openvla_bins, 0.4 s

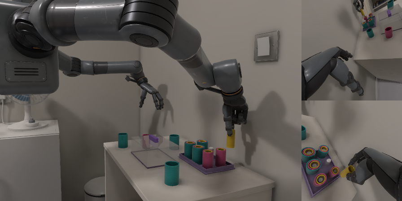R 274 102 790, -1 99 11, 62 -8 78, 10, tips 16 28 123, 25 65 124, 6 44 68, -13 40 60. L -6 33 1304, -1 99 11, -86 -7 50, 96, tips 17 13 122, 29 -106 123, 6 -107 125, -18 -107 121. Camera 319, 1 -99 -10

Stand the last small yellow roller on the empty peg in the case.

98 116 175 128 115 127 0 128 128 128 128 128 128 128 128 125 128 129 126 128 128 128 128 128 128 255 128 128 128 128 128 128 128 128 128 128 128 128
